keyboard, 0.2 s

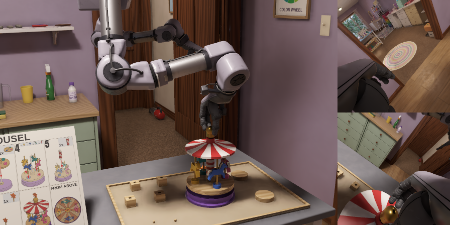R 121 379 1127, 0 100 0, -34 0 94, 37, tips 15 20 124, 23 73 126, 5 73 125, -11 40 66, -27 37 60. L 131 302 1762, 7 100 0, -99 7 -7, 96, tips 15 12 123, 26 -105 124, 5 -106 125, -16 -106 122, -40 -102 103. Base. Camera 612, -1 28 96, 100 2 0

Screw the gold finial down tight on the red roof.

R> r2 x8 thumb 0 5 0 index -1 -6 0 middle 0 -6 0
